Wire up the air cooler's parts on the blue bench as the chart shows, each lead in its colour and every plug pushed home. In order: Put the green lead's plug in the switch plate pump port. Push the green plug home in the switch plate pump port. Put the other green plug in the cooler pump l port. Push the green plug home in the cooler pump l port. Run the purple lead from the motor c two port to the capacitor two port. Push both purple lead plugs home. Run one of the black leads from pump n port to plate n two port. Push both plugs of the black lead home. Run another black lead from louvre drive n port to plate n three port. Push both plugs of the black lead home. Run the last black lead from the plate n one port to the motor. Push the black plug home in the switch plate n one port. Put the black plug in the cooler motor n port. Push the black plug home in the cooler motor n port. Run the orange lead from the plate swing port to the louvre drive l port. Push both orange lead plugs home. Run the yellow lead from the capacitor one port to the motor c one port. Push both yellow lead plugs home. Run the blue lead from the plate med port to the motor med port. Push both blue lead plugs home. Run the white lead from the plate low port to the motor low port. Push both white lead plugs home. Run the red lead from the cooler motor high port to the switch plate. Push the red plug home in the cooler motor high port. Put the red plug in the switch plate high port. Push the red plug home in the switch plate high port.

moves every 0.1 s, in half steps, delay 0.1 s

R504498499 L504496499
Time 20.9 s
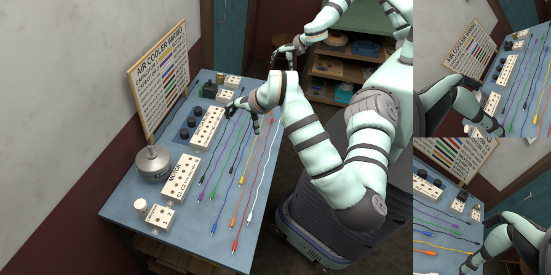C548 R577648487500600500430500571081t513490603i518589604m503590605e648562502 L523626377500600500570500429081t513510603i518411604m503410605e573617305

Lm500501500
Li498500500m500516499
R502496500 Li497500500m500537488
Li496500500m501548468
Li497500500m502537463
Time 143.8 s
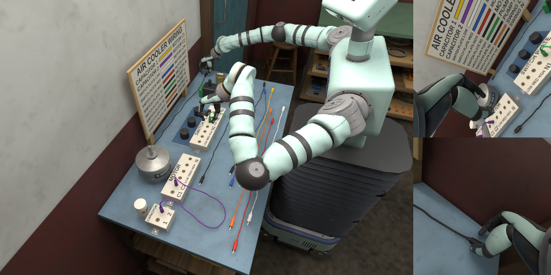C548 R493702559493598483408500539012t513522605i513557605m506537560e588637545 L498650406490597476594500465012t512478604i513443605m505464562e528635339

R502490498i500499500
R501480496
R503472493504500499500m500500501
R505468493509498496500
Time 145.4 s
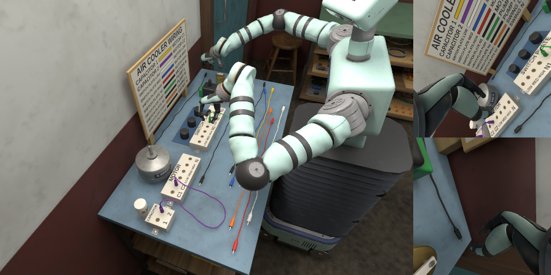C548 R497687556510585552403498523012t513522605i513556605m506537562e584622543 L498650406490597476594500465012t512478604i513443605m505464562e528635339

R501504496529494490500
R503504495523496491500
R504500497513498495500
hold
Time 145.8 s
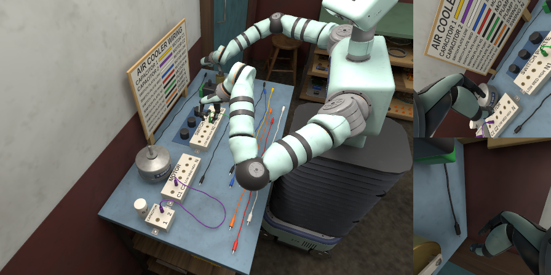C548 R497689556513571569402500519012t513522605i513556605m506537562e579624539 L498650406491597476594500465012t512478604i513443605m505464562e528635339

hold
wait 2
R502498502
R503500504
Re495498495
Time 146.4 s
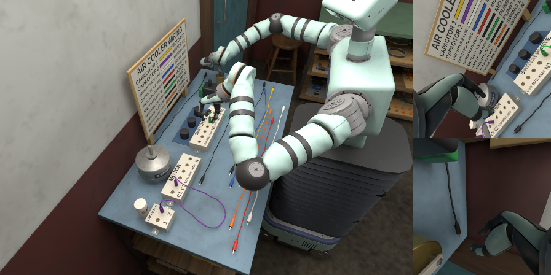C548 R497689556513571569402500519012t513522605i513556605m506537562e579624539 L498650406490597476594500465012t512478604i513443605m505464562e528635339

hold
hold
hold
Re500512498
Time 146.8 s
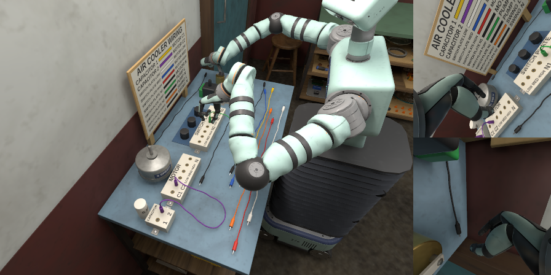C548 R497689556513571569402500519012t513522605i513556605m506537562e579624539 L498650406490597476594500465012t512478604i513443605m505464562e528635339

Re505528503
Re509542506
Re511546504
Re511544502
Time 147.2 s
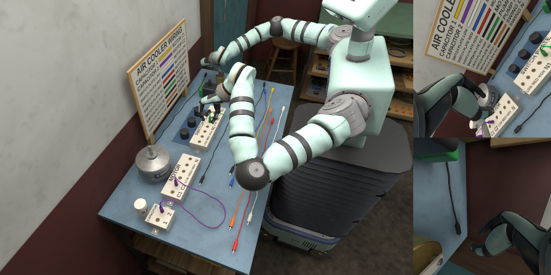C548 R497689556513571569402500519012t513522605i513556605m506537562e581628540 L498650406491597476594500465012t512478604i513443605m505464562e528635339

hold
hold
hold
hold
R500506500
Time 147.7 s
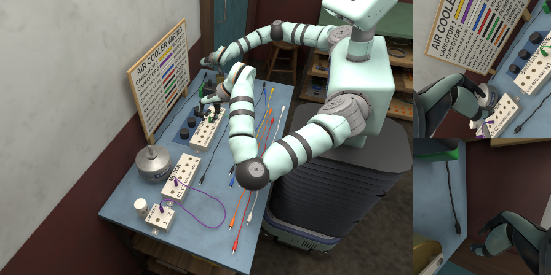C548 R497689557513571569402500519012t513522605i513556605m506537562e583634541 L498650406490597476594500465012t512478604i513443605m505464562e528635339

R498518500
R494532499500498500500
R490542500
R492540502
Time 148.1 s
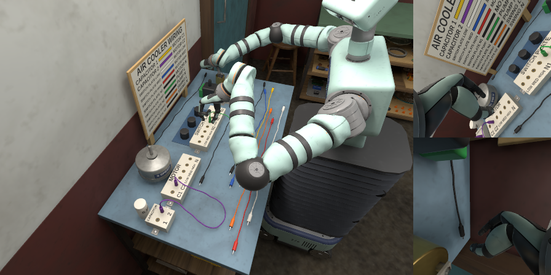C548 R496693557513571569402500518012t513522605i513556605m506537562e581636539 L498650406490597476594500465012t512478604i513443605m505464562e528635339

R494534501
R496526501
R500518500
R504512499
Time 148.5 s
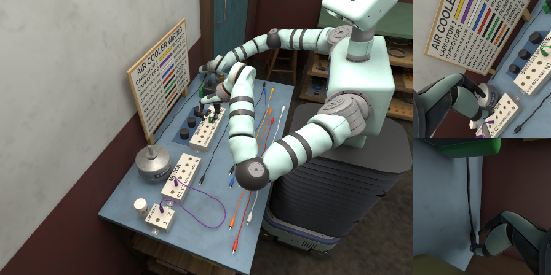C548 R494702557513571569402500518012t513522605i513556605m506537562e579641535 L498650406490597476594500465012t512478604i513443605m505464562e528635339

R504506499
hold
R502500500
hold
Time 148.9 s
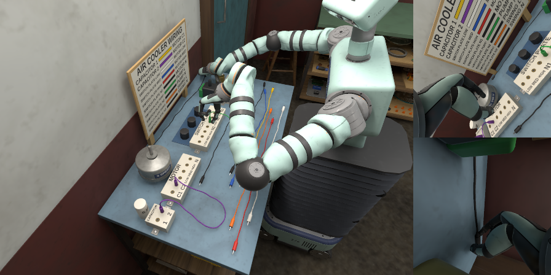C548 R494704557513571569402500518012t512522604i513556605m506537562e579642534 L498650406490597476594501465012t512478604i513443605m505464562e528635339

hold
Rt501505500i500496500
hold
hold
Rt501505500i501494500
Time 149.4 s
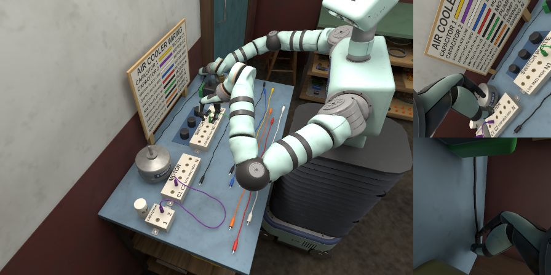C548 R493704557513571569402500518010t512524605i512555605m506537562e579643534 L498650406490597476594500465012t512478604i513443605m505464562e528635339

Rt501505500
Rt501505500i501494500
Rt500505500i501492500
Rt500505500i501492499
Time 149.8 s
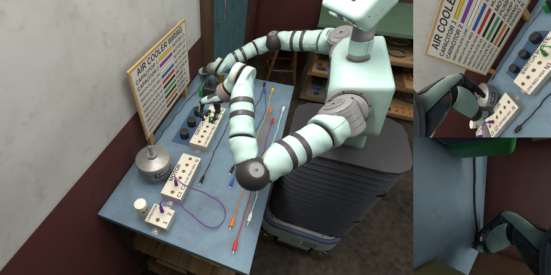C548 R493704557513571570402500518004t512529605i513553606m506537562e579643534 L498650406490597476594500465012t512478604i513443605m505464562e528635339

Rt500501500i501491499
R504502501t501505498i502490497
Rt502510496i503486495m500500497
Rt502515494i503483493
